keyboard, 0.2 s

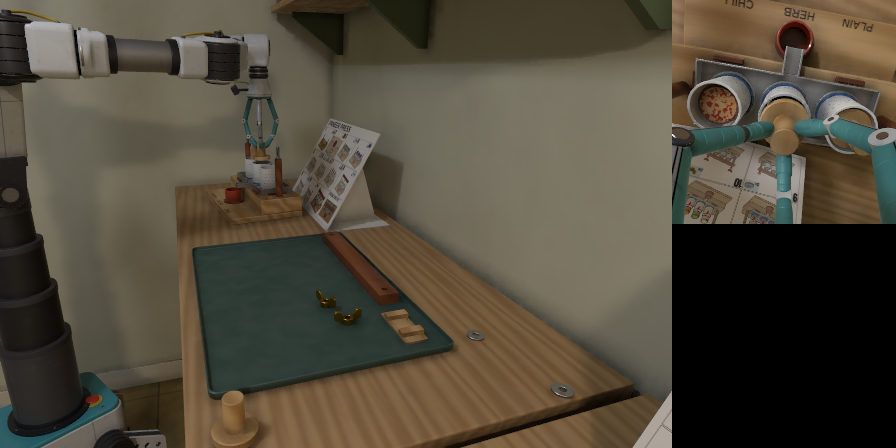R -237 230 1467, 0 100 -1, -11 0 99, 21, tips 0 -17 199, 15 9 199, -14 8 199. Base. Camera 426, 0 32 95, 100 -1 0

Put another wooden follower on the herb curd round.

> x15 middle 1 2 0
